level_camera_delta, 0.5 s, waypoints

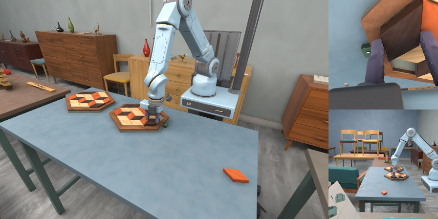R -31 420 647, 0 100 0, -89 0 46, 41. Base. Camera 469, 1 49 87, 100 -2 0

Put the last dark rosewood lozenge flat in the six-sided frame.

R500507501501501500515 B500500500
